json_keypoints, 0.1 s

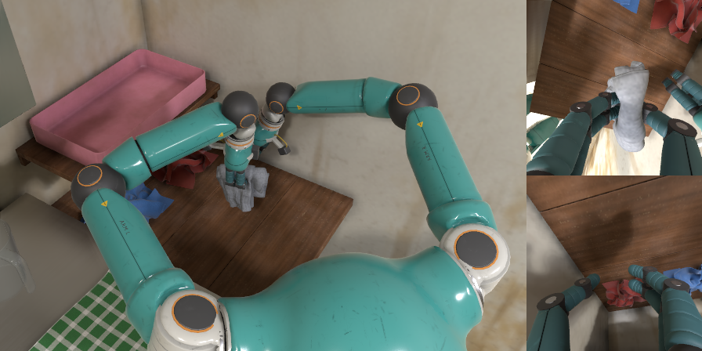R 648 -27 944, 29 23 -93, -54 84 4, 40, tips 0 -29 146, 12 28 147, -12 28 147. L 488 48 1018, 17 -1 -98, 86 -49 16, 11, tips 0 34 145, 12 6 144, -12 5 143. Base. Camera -352 259 1848, 70 -22 -68, -29 -96 2
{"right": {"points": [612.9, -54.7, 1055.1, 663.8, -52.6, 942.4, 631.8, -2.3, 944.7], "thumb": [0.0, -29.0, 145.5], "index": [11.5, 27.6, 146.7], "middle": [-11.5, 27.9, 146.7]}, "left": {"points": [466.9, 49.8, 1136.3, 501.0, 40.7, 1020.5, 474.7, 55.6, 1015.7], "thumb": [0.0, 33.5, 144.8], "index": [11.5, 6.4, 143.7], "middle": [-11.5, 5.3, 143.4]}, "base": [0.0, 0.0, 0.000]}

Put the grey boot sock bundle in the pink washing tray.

{"right": {"points": [612.8, -54.5, 1053.6, 663.6, -52.7, 940.8, 631.5, -2.1, 943.1], "thumb": [0.0, -29.3, 145.6], "index": [11.5, 27.7, 146.7], "middle": [-11.5, 27.6, 146.9]}, "left": {"points": [471.3, 73.6, 1178.8, 509.5, 66.3, 1064.9, 491.7, 74.2, 1060.2], "thumb": [0.0, 26.8, 143.6], "index": [11.5, 9.5, 141.4], "middle": [-11.5, 8.9, 142.2]}, "base": [-0.1, -0.1, 0.000]}
